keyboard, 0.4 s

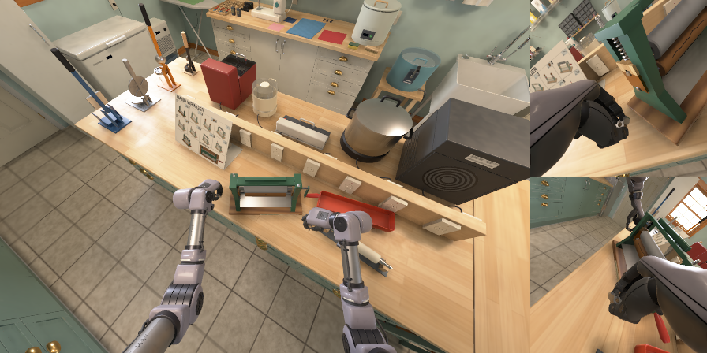R 194 771 192, -4 100 -1, -89 -3 46, 10, tips 15 33 124, 21 57 125, 5 58 126, -12 43 56, -28 40 51. L -227 791 351, 5 100 3, -35 4 -94, 9, tips 15 -32 124, 21 -56 125, 5 -57 126, -12 -43 56, -28 -40 51. Base. Head 0 60. Camera 902, 0 87 50, 100 0 0

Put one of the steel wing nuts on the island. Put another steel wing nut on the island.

R> d4 f79 s12 e2 x10 thumb 0 1 0 index 0 -1 0 middle 0 -1 -1 L> a4 f65 s2 q5 x9
